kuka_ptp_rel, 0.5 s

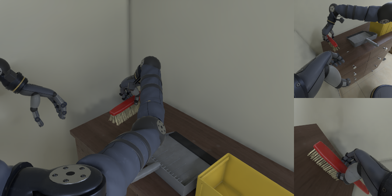R joints 69 23 -32 41 64 -74 -61, 745 -277 100, 17 -11 -98, 53 85 0, 30, tips 17 24 124, 22 69 126, 4 68 125, -12 66 122, -27 65 109. L joints 67 25 -56 93 85 -73 14, 515 -27 165, -33 -24 -91, -60 80 0, 56, tips 15 -11 124, 21 -82 125, 4 -82 125, -12 -83 122, -28 -84 109. Torso joints 752. Camera -191 -337 694, 85 -1 -53, 1 -100 2

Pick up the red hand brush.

R: PTP_REL {A1 -0.45, A2 -0.98, A3 0.26, A4 2.34, A5 6.28, A6 -10.39, A7 -14.71}
R: GRIP(15.0)
L: GRIP(55.6)
